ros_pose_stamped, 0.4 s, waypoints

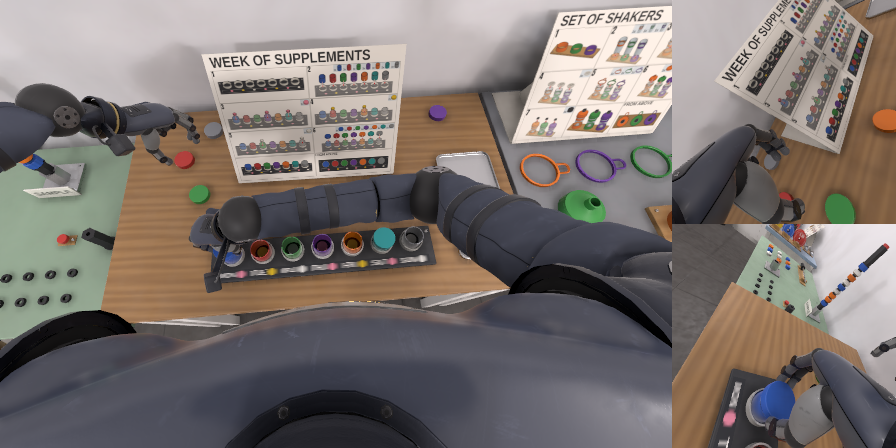R 306 225 72, 0 0 -100, 35 94 0, 43, tips 15 17 124, 24 75 125, 6 75 125, -10 43 56, -22 42 51. L 520 300 153, 0 0 -100, -77 64 0, 58, tips 15 -10 124, 24 -83 126, 6 -83 125, -10 -40 66, -21 -39 60. Base. Head -6 69. Camera 106 -5 674, 36 -4 -93, -10 -100 0
right_pose: {position: {x: 0.3059, y: 0.2249, z: 0.0722}, orientation: {x: -0.175, y: -0.984, z: 0.002, w: 0.002}}
right_gripper: {position: 0.0430}
right_thumb: {thumb_x: 0.0152, thumb_y: 0.0168, thumb_z: 0.1243}
right_index: {index_x: 0.0238, index_y: 0.0746, index_z: 0.1252}
right_middle: {middle_x: 0.0056, middle_y: 0.0751, middle_z: 0.1252}
right_ring: {ring_x: -0.0101, ring_y: 0.0433, ring_z: 0.0556}
right_little: {little_x: -0.0221, little_y: 0.0422, little_z: 0.0508}
left_pose: {position: {x: 0.5201, y: 0.3005, z: 0.1526}, orientation: {x: 0.422, y: -0.907, z: 0.000, w: 0.001}}
left_gripper: {position: 0.0580}
left_thumb: {thumb_x: 0.0148, thumb_y: -0.0101, thumb_z: 0.1245}
left_index: {index_x: 0.0238, index_y: -0.0833, index_z: 0.1256}
left_middle: {middle_x: 0.0061, middle_y: -0.0830, middle_z: 0.1254}
left_ring: {ring_x: -0.0102, ring_y: -0.0402, ring_z: 0.0659}
left_little: {little_x: -0.0215, little_y: -0.0395, little_z: 0.0597}
base: {forward: 0.0000, left: 0.0000, turn_left: 0.000}
head: {pan: -0.099, tilt: 1.200}

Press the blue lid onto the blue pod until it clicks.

right_pose: {position: {x: 0.3046, y: 0.2237, z: 0.0547}, orientation: {x: -0.176, y: -0.984, z: 0.001, w: 0.002}}
right_gripper: {position: 0.0281}
right_thumb: {thumb_x: 0.0178, thumb_y: 0.0528, thumb_z: 0.1133}
right_index: {index_x: 0.0219, index_y: 0.0569, index_z: 0.1212}
right_middle: {middle_x: 0.0060, middle_y: 0.0574, middle_z: 0.1198}
right_ring: {ring_x: -0.0102, ring_y: 0.0435, ring_z: 0.0554}
right_little: {little_x: -0.0217, little_y: 0.0421, little_z: 0.0508}
left_pose: {position: {x: 0.5200, y: 0.3005, z: 0.1525}, orientation: {x: 0.422, y: -0.907, z: 0.000, w: 0.001}}
left_thumb: {thumb_x: 0.0150, thumb_y: -0.0097, thumb_z: 0.1244}
left_index: {index_x: 0.0238, index_y: -0.0835, index_z: 0.1256}
left_middle: {middle_x: 0.0060, middle_y: -0.0832, middle_z: 0.1254}
left_ring: {ring_x: -0.0103, ring_y: -0.0401, ring_z: 0.0658}
left_little: {little_x: -0.0209, little_y: -0.0395, little_z: 0.0590}
base: {forward: 0.0000, left: -0.0001, turn_left: 0.000}
head: {pan: -0.098, tilt: 1.199}
